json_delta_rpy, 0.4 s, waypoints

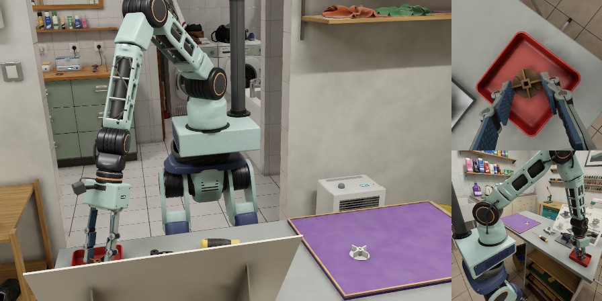R 469 -357 36, 29 -22 -93, -61 -79 0, 46. Base. Camera 1452 -251 636, -92 20 -34, 22 97 -2

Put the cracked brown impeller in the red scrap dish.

{"arm": {"position": {"x": 0.0, "y": 0.0, "z": -5.0}, "rotation": {"roll": -0.1, "pitch": 0.0, "yaw": 0.0}, "grip": 0.26}, "base": {"forward": -0.1, "left": 0.0, "turn_left": 0.0}}
